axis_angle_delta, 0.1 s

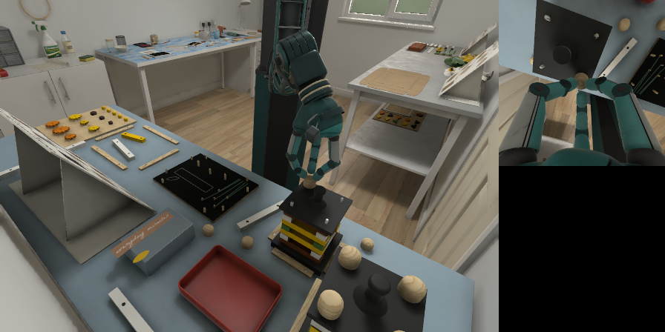R 431 114 169, 11 4 -99, -59 -80 -10, 15, tips 0 -17 152, 13 8 152, -13 8 151. Base. Camera 900 75 501, -80 -16 -58, -23 97 3

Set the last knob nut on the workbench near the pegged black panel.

position: 0.1 0.1 0.0; rotation: 0.11 0.02 -0.99 23.7; gripper: 1.5; thumb: 0.0 0.0 0.0; index: 0.0 0.1 0.1; middle: -0.1 0.0 0.1
base: 0.0 0.0 0.0
